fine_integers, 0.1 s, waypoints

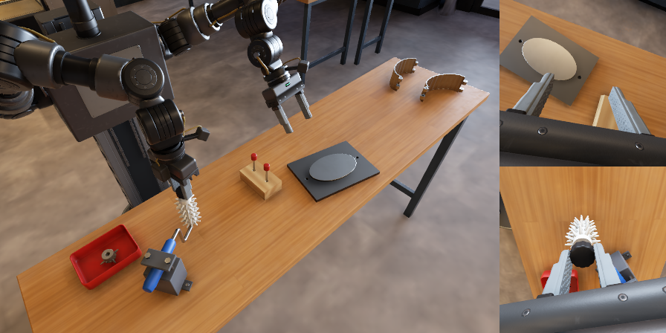R 571 -47 175, 0 0 -100, 98 19 0, 30. L 603 319 206, 58 6 -81, 11 -99 0, 75. Camera 1062 -208 747, -55 42 -72, 64 77 -5
57086,-4747,17531,-19925,-24265,44,3018,60271,31879,20589,-29578,-1601,-9489,7521

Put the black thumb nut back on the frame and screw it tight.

57086,-4815,17506,-20889,-23440,51,1965,60291,31793,20681,-29559,-1709,-9611,7521
